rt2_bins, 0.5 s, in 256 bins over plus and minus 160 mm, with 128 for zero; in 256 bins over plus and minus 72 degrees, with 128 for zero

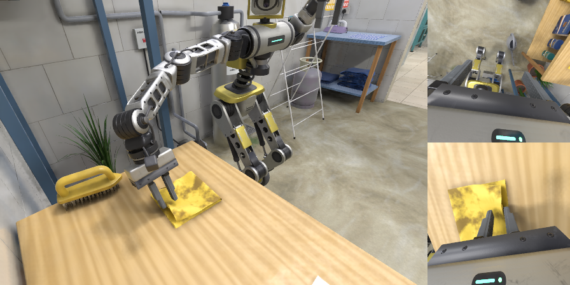R 341 -731 28, 34 9 -93, 1 -100 -9, 24. L 338 -50 372, 0 0 -100, 0 -100 0, 110. Camera 731 -903 459, -64 54 -54, 66 75 -3

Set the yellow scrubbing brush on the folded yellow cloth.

0 126 110 156 114 128 125 175 128 128 128 128 128 128 0
